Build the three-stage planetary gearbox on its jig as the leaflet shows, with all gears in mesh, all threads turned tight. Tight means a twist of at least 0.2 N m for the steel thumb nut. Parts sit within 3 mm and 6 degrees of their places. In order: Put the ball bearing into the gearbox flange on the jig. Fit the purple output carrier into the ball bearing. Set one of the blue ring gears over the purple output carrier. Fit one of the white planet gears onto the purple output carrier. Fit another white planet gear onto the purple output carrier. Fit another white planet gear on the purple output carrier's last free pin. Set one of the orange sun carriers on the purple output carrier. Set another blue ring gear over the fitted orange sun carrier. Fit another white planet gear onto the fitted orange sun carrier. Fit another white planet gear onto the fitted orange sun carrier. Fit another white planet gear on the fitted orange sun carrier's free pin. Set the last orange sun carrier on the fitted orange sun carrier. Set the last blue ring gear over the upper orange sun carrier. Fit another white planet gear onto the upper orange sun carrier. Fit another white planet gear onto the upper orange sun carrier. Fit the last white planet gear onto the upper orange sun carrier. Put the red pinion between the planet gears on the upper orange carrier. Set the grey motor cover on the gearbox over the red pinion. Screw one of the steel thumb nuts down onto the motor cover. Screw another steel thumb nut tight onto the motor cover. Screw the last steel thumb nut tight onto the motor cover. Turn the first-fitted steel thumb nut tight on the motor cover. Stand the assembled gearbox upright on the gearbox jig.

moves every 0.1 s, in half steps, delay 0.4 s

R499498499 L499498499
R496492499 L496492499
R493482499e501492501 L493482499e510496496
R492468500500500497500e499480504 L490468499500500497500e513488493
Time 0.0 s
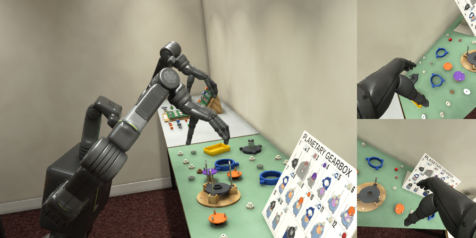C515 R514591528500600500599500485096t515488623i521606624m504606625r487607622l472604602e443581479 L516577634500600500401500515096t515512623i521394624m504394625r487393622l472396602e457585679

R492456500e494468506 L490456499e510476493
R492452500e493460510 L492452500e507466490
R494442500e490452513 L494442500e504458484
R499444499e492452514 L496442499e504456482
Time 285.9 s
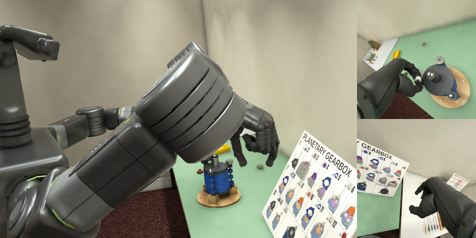C515 R532570422500600500595500468022t515522624i515572626m506544574r490540566l478539559e503524351 L512623574499600500434500425019t516471624i524437626m507437625r490460559l479459553e418572559

L500498500500582497500
L500496500499566499500r500498499
L500496500499536499500
hold
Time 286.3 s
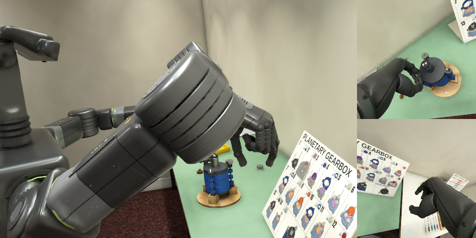C515 R532570422500600500595500468022t515522624i515572626m506544574r490540566l478539559e503524351 L512623574499600500402499480019t516471624i524437626m506437625r490459557l478459551e411573561

Lt499490497i498507498m500503499
L499496499500500500500t499492498i498506499
hold
L500496500500498500500t499494498i499505498m500502499
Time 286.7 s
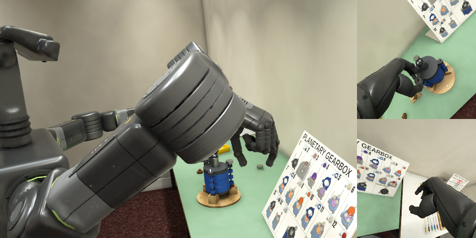C515 R533570422500600500595500468022t515522624i515572626m506544574r490540566l478539559e503524351 L512623574500600500401500517019t516471624i524438626m506437625r490457556l478458551e414577560

L500496500500486500500t500497500i500502499m500501500
L499496499500470500500t501500500i501500500m500499500e487484505
L497496500500446500500t500501500i500498500
L497498500500428500500t500501500i500498500m500498500
L499500499500418500500t500502500i500498500m500497500
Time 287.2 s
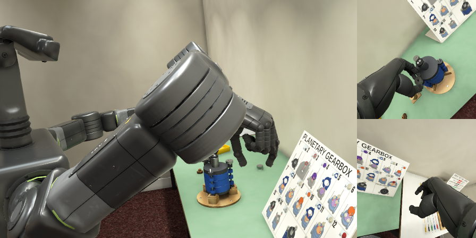C515 R532570422500600500595500468022t515522624i515572626m506544574r490540566l478539559e503524351 L512623574500600500401500515020t516472624i523437626m506437625r490457556l478458551e414577560

L500498497500410500500t500502500i500498500
L500496497500406500500m500499500
L500496497500398500500
L499498499500390500500i500498500m500499500r500501502l500501501
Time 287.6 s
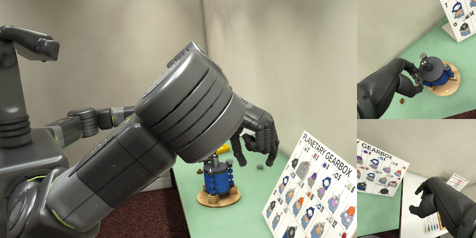C515 R532570422500600500595500468022t515522624i515572626m506544574r490540566l478539559e503524351 L512623574500600500403500476023t515473625i524435626m506435625r490457556l478458551e411573561

L500498497500384500500t500499500r500502506l500502505
L499498499501380501500i500499499r500502504l500502504
L499498499501380501500r500502507l501501506
L497498497501380501500e610502434
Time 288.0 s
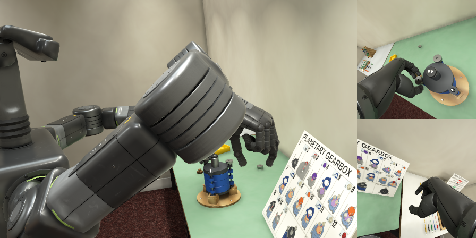C515 R532570422500600500595500468022t515522624i515572626m506544574r490540566l478539559e503524351 L512623574500600500439499421027t515475625i524433626m506433625r490457556l478458551e416572560

L497498497499388501500l501500504
L497498497499404501500
L496500496499428501500t500499499l500500501
L496500496500462500500
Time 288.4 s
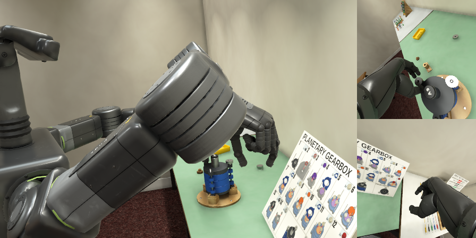C515 R533570422500600500595500468022t515522624i515572626m506544574r490540566l478539559e503524351 L512623574501600500516500401028t515475625i524432625m506432625r490460562l478461556e434573552

L497498497500488500500
hold
hold
hold
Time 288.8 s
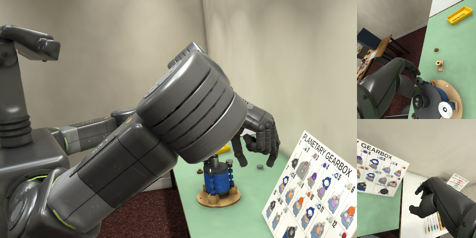C515 R533570422500600500595500468022t515522624i515572626m506544574r490540566l478539559e503524351 L512623574500600500570500428027t515474624i524432625m506432625r490460565l479461559e452573538

L497498500500502500500t500499500i500502500m500502500r500500501l500500501
L497498500500504500500t500497500i500504500m500505500
L497498500500508500500
L496498499500510500500t500502500i500504500m500505500
L496498499500516500500i500504500m500505500
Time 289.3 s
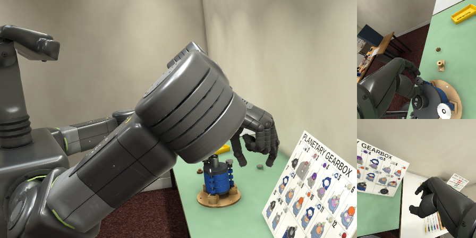C515 R532570422500600500595500468022t515522624i515572626m506544574r490540566l478539559e503524351 L512623574500600500571500430027t515474624i524432625m506432625r490460565l479461559e454573536

L499498499500524500500i500504500m501500500
L499498499500546500500i500504500
L499498499500568500500i500504500e439492552
L499498499500588500500i499504500m500499500
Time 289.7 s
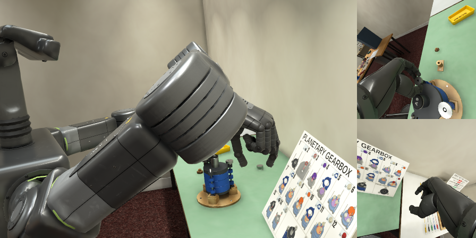C515 R533570421500600500595500468022t515522624i515572626m506544574r490540566l478539559e503524351 L512623574500600500568500426022t516474624i524436625m506436625r490460566l478461560e452573538

L499498499500598500500t499496499i499501499m499503499l501500499
L499498499499604499500t500491499i499503499m499505499r500500498l501500498
L498498496499604499500t500487498i499505498m499506498r500500497l501500497e413496544
L499498499499604499500t500489498
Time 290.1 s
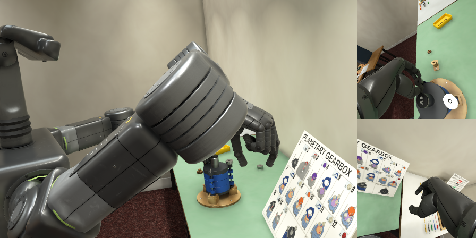C515 R533570422500600500595500468022t515522624i515572626m506544574r490540566l478539559e503524351 L512623574500600500543500410022t516476624i524440625m507437625r490460566l478461560e444573545

L499498499499604499500t499489498i499508498m500505498r500500497l501500497
L499498499499602499500r500500497
L499498499500600497500l500500498e447502515
L499498499500594497500m500506498r500500497l500500498
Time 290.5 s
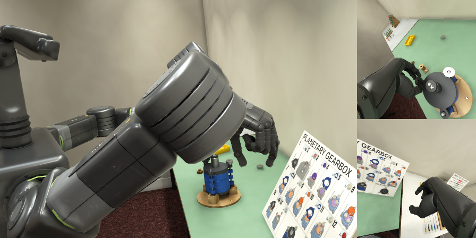C515 R532570422500600500595500468022t515522624i515572626m506544574r490540566l478539559e503524351 L512623574499600500474500403019t516473624i524439626m506439625r490460564l479461558e426572556

L497498500500588500500
L497498500500584500500i498508497r500499497l500499498
L500498500499580499500
L500498500499564499500
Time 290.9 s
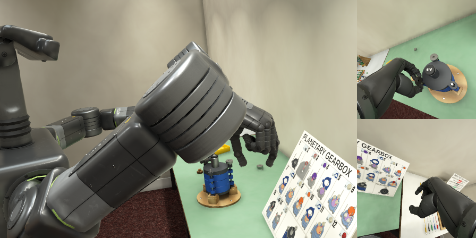C515 R532570422500600500595500468022t515522624i515572626m506544574r490540566l478539559e503524351 L512623574499600500417499444019t516472624i525439626m506439625r490460561l479461555e413573561

L497498500499536499500r499499499l500499498
L497496500
hold
Lr500499499
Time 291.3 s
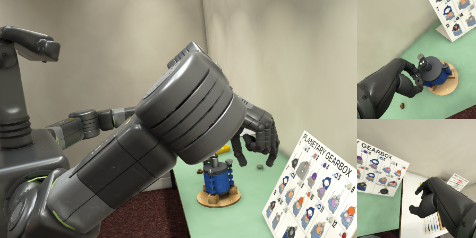C515 R532570422500600500595500468022t515522624i515572626m506544574r490540566l478539559e503525351 L512623574500600501400500500019t516473624i524439626m506439625r491460558l479460553e412575561

Lt500492498i499506498m500504498
L497498500500486500500t500497499i500502499m500502499
L497498500500468500500t500501500i500499500m500499500r500501501
L497498500499444501500t500501500i500499500m500499500
L497498500499426501500t500502500i499499500m500499500
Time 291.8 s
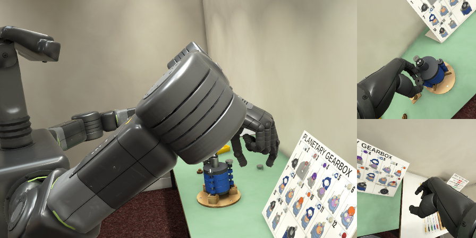C515 R532570422500600500595500468022t515522624i515572626m506544574r490540566l478539559e503525351 L512623574500600500401500517019t516473624i524439626m506439625r490459557l478459551e414577560

L499498499500416500500t500503500i499498500m500498500
L499498499500412500500t500503500i499498500m500497500
L501496499500408500500t500501500i500498499
L501496499500398500500
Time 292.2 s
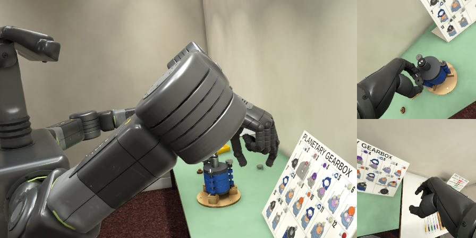C515 R532570422500600500595500468022t515522624i515572626m506544574r490540566l478539559e503525351 L512623574500600500400500497022t515474624i525437626m506437626r490459557l478459551e412575561

L501496499501388499500t500499500i500497500m500498500r500500502l500501501e567492479
L499496499501384499500r500502503l501503503
L499496499501382501500t500498500i500499500r500501505l500502505
L499498499500380503500r500500504e609502444
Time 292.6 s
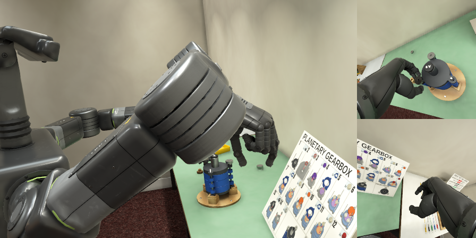C515 R532570422500600500595500468022t515522624i515572626m506544574r490540566l478539559e503525351 L512623574499600500420499440027t515476624i524434626m506434626r490459557l478459551e413573561

L498498496499380501500r500499503l500500502
L498498496500388500500r500500502l501500502
L496500496499404501500r500500502
L497498497499428501500
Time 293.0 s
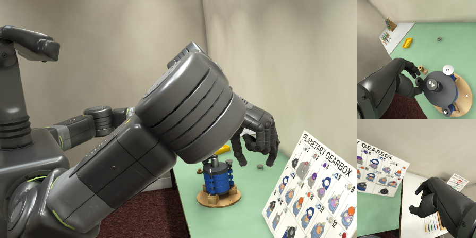C515 R532570422500600500595500468022t515522624i515572626m506544574r490540566l478539559e503525351 L512623574501600500476500403029t515476624i524432626m506432626r490460559l479461553e428573555

L497498497500462500500l500500501
hold
hold
Lr500500501l500500501
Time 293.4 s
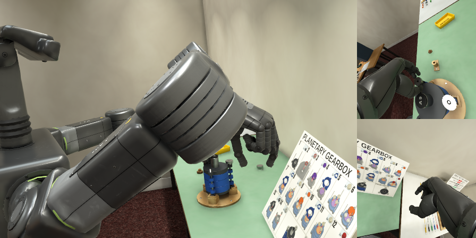C515 R533570422500600500595500468022t515522624i515572626m506544574r490540566l478539559e503524351 L512623574501600500552500415027t515475624i524432625m506432626r490460563l479461557e448574542

Lt500498500i500501500m500503499r500500502l500500502
L499498499500502500500t500495500i500504500m500506499
L499498499500504500500t500499500
L497498500500506500500t500501500i500504500m500504500
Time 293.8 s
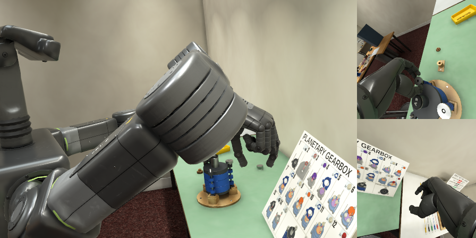C515 R533570422500600500595500468022t515522624i515572626m506544574r490540566l478539559e503524351 L512623574500600500571500430027t515474624i524432625m506432626r490460564l479461558e453574537

L497498500500510500500i500504500m500499500
L499498499500516500500i500504500
L499498499500524500500i500505500e479494522
L499498499500544500500t500495499i499501499m500503499r500500499
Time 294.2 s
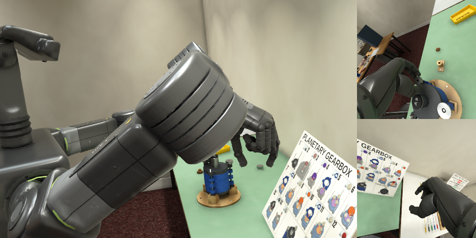C515 R533570421500600500595500468022t515522624i515572626m506544574r490540566l478539559e503524351 L512623574500600500570500429022t515473625i524435625m506436625r490460566l478461560e453574537

L499498499500564500500t500492498i499501499m500504499r500500497l501499498
L499498499500584500500i499501499m500504499
L497498500500596500500t499493498i499503499r500500497l501499497e415492557
L497498500500604500500t499492499i499504499m500504499r500500497
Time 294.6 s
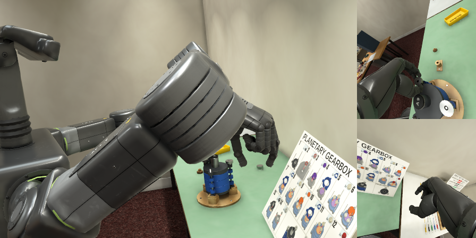C515 R532570422500600500595500468022t515522624i515572626m506544574r490540566l478539559e503524351 L512623574500600500564500423022t515474625i524438626m506435625r490460566l478461560e450574540

L497498500499604499500t499491498r500500497l500500498
L497498500499602499500t499490498i499505499m500505499r500500497l500500498
L497498500500602500500m500505498r500500497l500500498e419500530
L497498500500604500500t498490497l500499498
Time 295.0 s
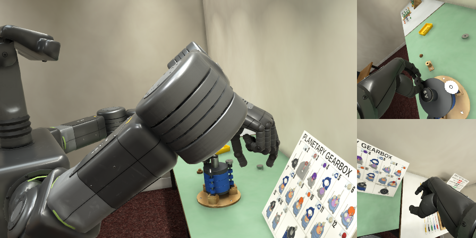C515 R532570422500600500595500468022t515522624i515572626m506544574r490540566l478539559e503524351 L512623574500600500512500401020t516472624i524438625m506437625r490460563l479460558e436573551

L497498500499604499500r500499497l500499498
L497498503499598499500
L497498503499592499500l500499498
L497498503500586497500t498491498r499499499l500499498
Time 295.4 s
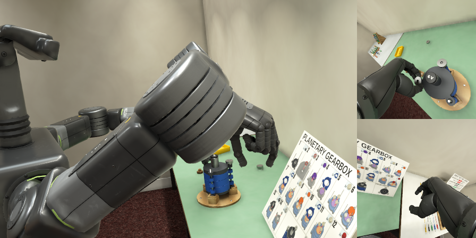C515 R532570422500600500595500468022t515522624i515572626m506544574r490540566l478539559e503524351 L512623573499600500444500417019t517472624i523438625m506437625r490460560l479460555e419573559

L499496501500580497500
L500496503499562499500e521510492
L500496503499534499500t497491497r500499499
hold
